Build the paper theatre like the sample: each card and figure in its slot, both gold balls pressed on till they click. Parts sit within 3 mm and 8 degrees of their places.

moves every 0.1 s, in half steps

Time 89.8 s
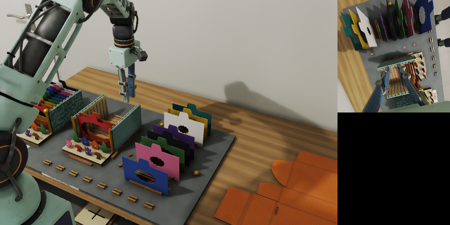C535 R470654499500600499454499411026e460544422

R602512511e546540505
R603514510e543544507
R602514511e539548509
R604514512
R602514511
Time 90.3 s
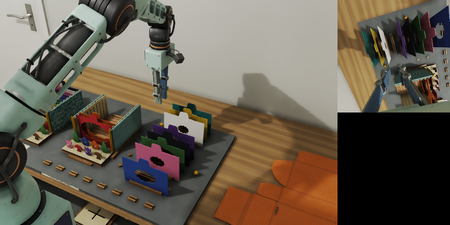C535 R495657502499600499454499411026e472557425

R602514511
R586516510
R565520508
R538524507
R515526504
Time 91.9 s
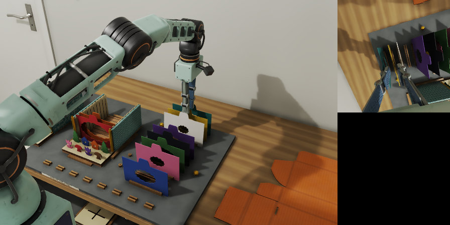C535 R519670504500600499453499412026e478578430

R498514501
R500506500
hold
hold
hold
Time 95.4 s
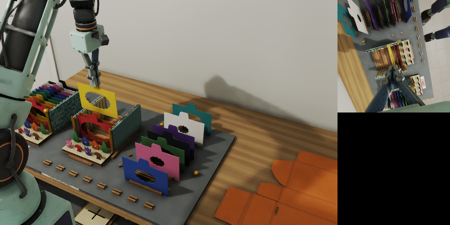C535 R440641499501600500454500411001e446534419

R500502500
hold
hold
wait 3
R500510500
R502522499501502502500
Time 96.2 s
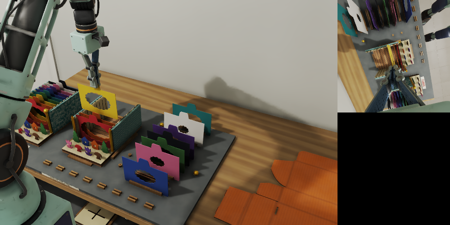C535 R440642499500600500454500411001e447535420

R502526499
R502528499
R500542500
R499558503
R501570502e512530527
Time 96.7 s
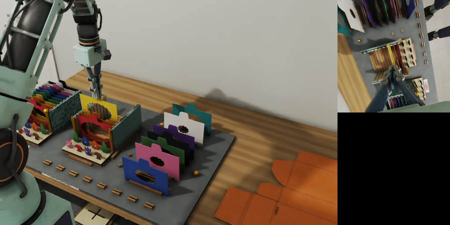C535 R440654500500600500453500412001e448538423

R500576500
R500570500500500500500
R500554500
R500536500
R500522500
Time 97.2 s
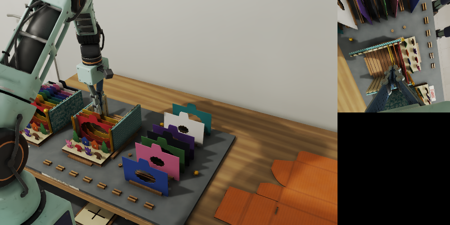C535 R440669500500600500453500411001e449546430

hold
R502504499
hold
hold
hold
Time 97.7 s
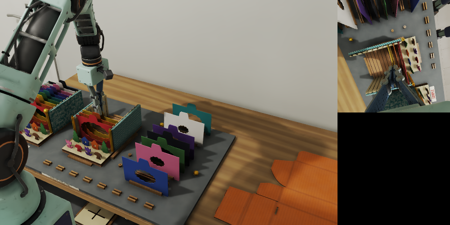C535 R440669500500600500454500411001e449546430

hold
hold
R503502503
R504502505500500500510
R504500505500500500506
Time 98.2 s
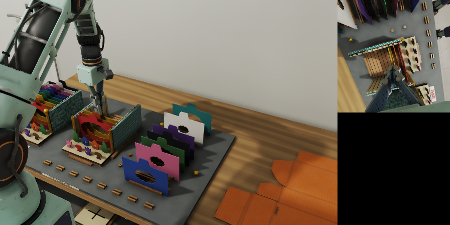C535 R441669500500600500454500411005e449546430

hold
hold
hold
hold
hold
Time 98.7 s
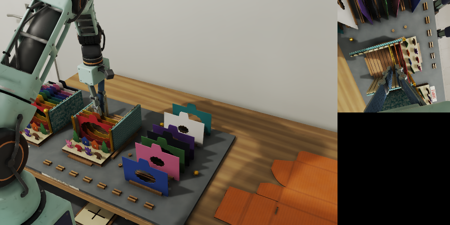C535 R441669500500600500454500411012e449547430

hold
hold
hold
R500480500
R502460499
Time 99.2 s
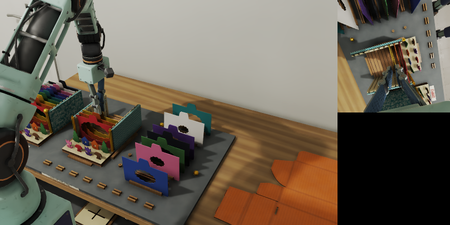C535 R441667500500600500454500411012e449546430

R506448495
R517450488500500500514
R539464474e521474464
R563480459e534476458
R584492447e537478455
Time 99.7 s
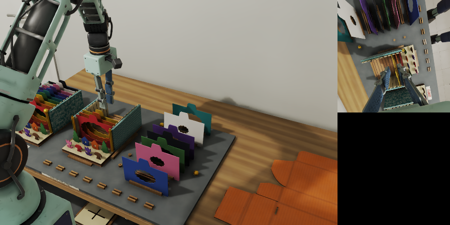C535 R451657493500600500454500411026e453539421

R589502440e537482455
R589506440e538486457
R593506438e536488458
R591508439e534490458
R590508437e534494458
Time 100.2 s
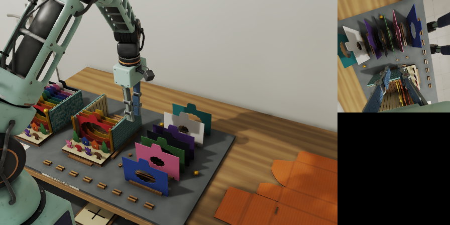C535 R476659477500600500454500411026e463535409

R589506440e533496461
R589508440e533500461
R578510449e530504469
R563516459499500498500e525506478
R539522474
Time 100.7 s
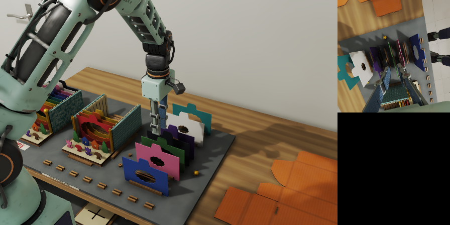C535 R496662463500600500454500411026e471535400

R517526488
R504518498
R500506500
R500500500
hold
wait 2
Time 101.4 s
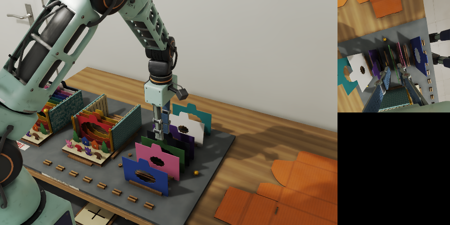C535 R497665462500600500454500411026e473537400

hold
R499512503
R499526503
R499530503
R500522500500500500474
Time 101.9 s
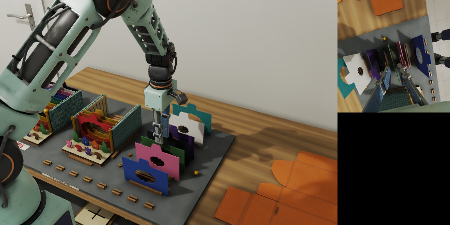C535 R497669463500600500454500411026e474539403

R500512500
R500506500
hold
hold
hold
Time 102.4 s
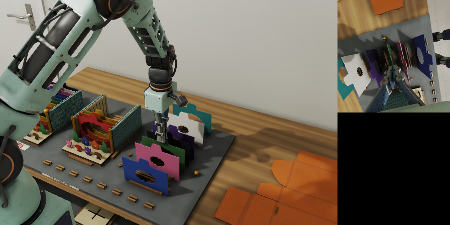C535 R497671463500600500454500411001e474540403

R499500498
hold
hold
hold
R500484500
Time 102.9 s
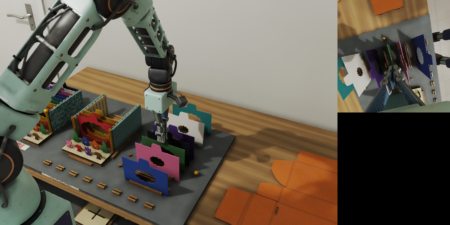C535 R497671463500600500454501411001e474539403

R498464501
R493444503
R486432508
R477430517
R466434526e474478492
